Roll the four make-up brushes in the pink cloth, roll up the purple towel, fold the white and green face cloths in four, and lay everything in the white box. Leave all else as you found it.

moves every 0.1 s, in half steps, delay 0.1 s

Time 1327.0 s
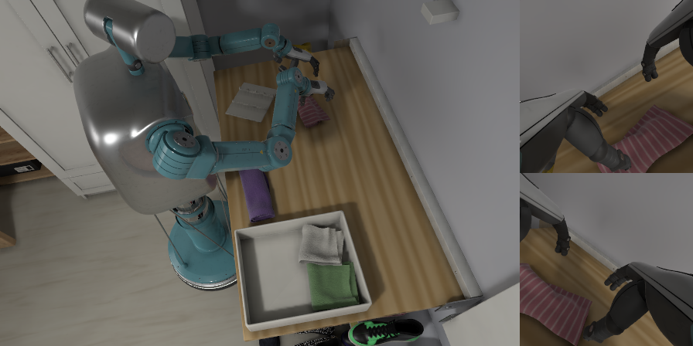C557 R529752494497598521597498525081t515499624i521595625m504594625e491715406 L521752527507598484403503474086t515504624i521402625m504403625e422714533

hold
hold
hold
hold
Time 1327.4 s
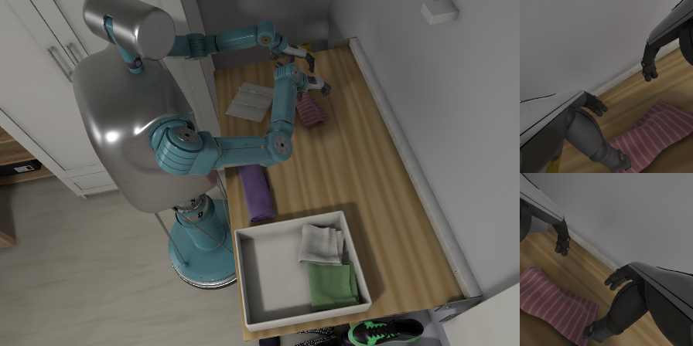C557 R528752496497598521596498526081t515499624i521595625m504594625e491715408 L519752529507599484404503473086t515504624i521402625m504403625e420714533

hold
R500512500 L498512501
R498524501 L498524501
R499538503 L498538501
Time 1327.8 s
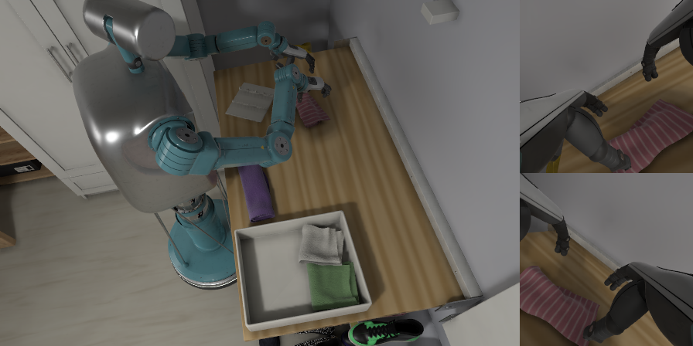C557 R528756496497598521596498526081t515499624i521595625m504594625e490716408 L519756529507599484404503473086t515504624i521402625m504403625e420714533

R499546503 L499546503
R499550503 L497550503500498500500
R498548501 L496548501
R498544501499498498500 L498544501
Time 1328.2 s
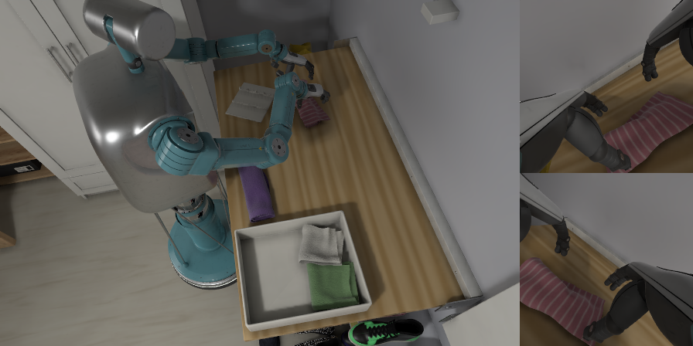C557 R528765497497598521596498526081t515499624i521595625m504594625e488718409 L519764529507599484404503472086t515504624i521402625m504403625e419717531

R499540503 L498544501
R499538503 L499540503
R498536501 L499536503
R498534501 L500532500
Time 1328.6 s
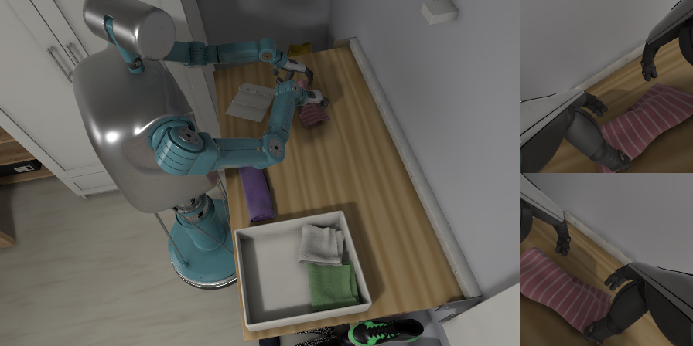C557 R528773497497598520596497527081t515499624i521595625m504594625e485720410 L518773530507599484404503472086t515504624i521402625m504403625e419719528

R500530500 L500530500
R500526500 L500526500
R500524500 L498524501
R500522500 L500522500
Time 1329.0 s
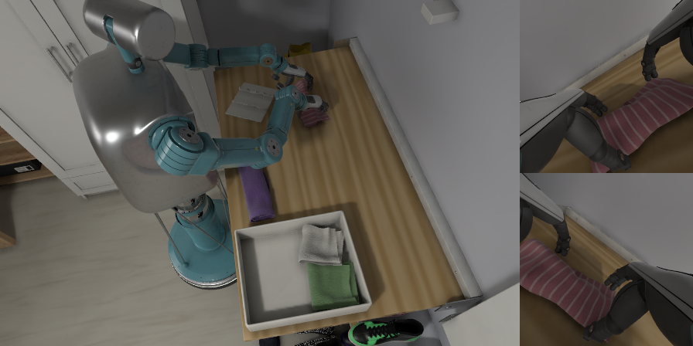C557 R528779497497598520596497527081t515499624i521595625m504594625e483721411 L518779530507599484404503472086t515504624i521402625m504403625e420721526

R500522500 L500520500
R500518500e501496504 L502518499
R500516500e507492502 L500516500
R500510500e507492502 L500512500
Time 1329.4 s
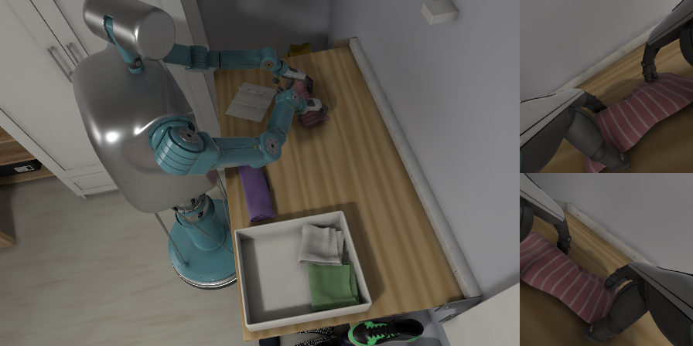C557 R528782497497598521596497527081t515499624i521595625m504594625e483720412 L518782530507599484404503472086t515504624i521402625m504403625e421721525

R500508500e504494501 L500508500
L500504500498500501500
hold
hold
